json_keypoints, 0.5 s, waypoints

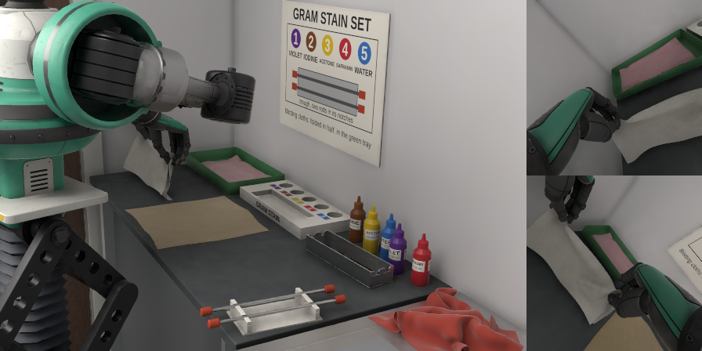R 436 153 944, 10 -1 -100, 99 9 9, 0, tips 17 48 121, 19 61 126, 4 52 123, -12 50 122, -28 53 109. L 502 330 962, 8 -3 -100, -99 10 -8, 0, tips 17 -47 121, 22 -58 126, 5 -54 124, -12 -51 122, -28 -53 109. Base. Camera -574 -1107 1422, 70 65 -31, 69 -73 1
{"right": {"points": [424.9, 154.3, 1063.4, 426.5, 151.7, 943.0, 446.3, 153.5, 944.9], "thumb": [17.4, 48.3, 120.8], "index": [18.7, 61.5, 126.3], "middle": [4.0, 51.5, 123.2], "ring": [-12.5, 50.5, 121.7], "little": [-28.0, 53.1, 109.4]}, "left": {"points": [491.8, 333.8, 1081.7, 491.6, 330.8, 961.3, 511.4, 328.8, 963.0], "thumb": [16.6, -47.5, 121.4], "index": [21.6, -58.1, 125.8], "middle": [4.8, -54.1, 124.2], "ring": [-12.3, -50.6, 121.9], "little": [-27.8, -52.6, 109.3]}, "base": [0.0, 0.0, 0.000]}

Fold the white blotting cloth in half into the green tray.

{"right": {"points": [464.3, 139.4, 1031.6, 469.0, 135.9, 911.4, 488.8, 137.7, 913.8], "thumb": [19.5, 71.2, 107.8], "index": [19.9, 38.7, 117.0], "middle": [4.7, 46.5, 120.3], "ring": [-12.5, 50.4, 121.7], "little": [-27.9, 53.6, 109.4]}, "left": {"points": [530.2, 317.5, 1044.2, 533.3, 314.4, 923.9, 553.1, 312.4, 926.1], "thumb": [19.4, -72.0, 107.4], "index": [19.6, -38.2, 116.9], "middle": [5.0, -46.3, 120.3], "ring": [-12.4, -50.6, 121.9], "little": [-27.7, -52.5, 109.3]}, "base": [0.1, 0.1, 0.000]}
